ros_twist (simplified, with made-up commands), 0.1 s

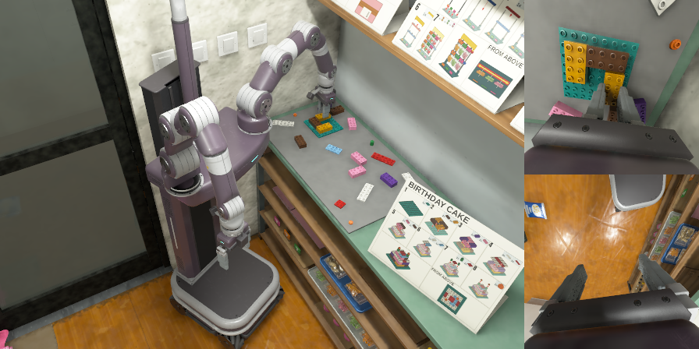R 326 -253 965, 0 0 -100, 0 100 0, 94. L 99 624 873, 0 1 -100, -91 42 0, 25. Base. Camera 977 -924 2231, -44 56 -70, 79 61 -2

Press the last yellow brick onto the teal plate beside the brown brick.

right_twist: {linear: {x: 0.000, y: 0.000, z: 0.000}, angular: {x: 0.00, y: 0.00, z: 0.00}}
right_gripper: {position: 0.094}
left_twist: {linear: {x: -0.006, y: -0.004, z: -0.007}, angular: {x: 0.00, y: 0.00, z: 0.00}}
left_gripper: {position: 0.015}
cmd_vel: {linear: {x: 0.000, y: 0.000}, angular: {z: 0.00}}
